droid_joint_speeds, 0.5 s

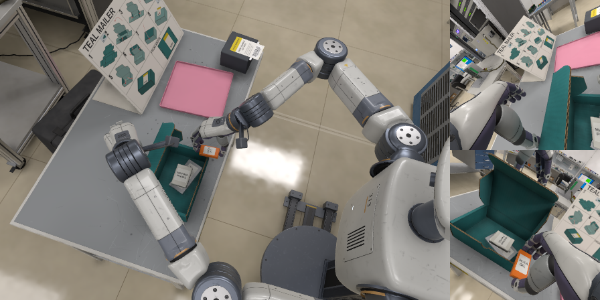R joints 82 52 -80 117 58 -68 67, 553 -138 101, 0 20 -98, 100 9 2, 59, tips 15 9 125, 21 83 125, 4 83 125, -12 78 122, -27 80 109. L joints 88 6 -64 47 79 -65 -11, 737 -31 192, 7 -8 -99, -66 74 -11, 86, tips 15 4 124, 21 -98 125, 4 -97 125, -12 -98 121, -28 -98 106. Torso joints 586. Base. Camera 435 288 994, 7 -44 -89, -95 -30 7

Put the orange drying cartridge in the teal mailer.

[0.15, -0.63, -0.14, -0.18, -0.16, -0.57, 0.33, 0.40, 0.000, 0.000, 0.000, 0.000, 0.000, 0.000, 0.000, 0.000, 0.000, 0.000, 0.000, 0.000, 0.000, 0.000, 0.000, 0.00, 0.00, 0.00, 0.00, 0.00, 0.00, 0.00, 0.11, 0.000, 0.000, 0.000, 0.000, 0.000, 0.000, 0.000, 0.000, 0.000, 0.000, 0.000, 0.000, 0.000, 0.000, 0.000, -0.002, 0.000, 0.000, 0.000]
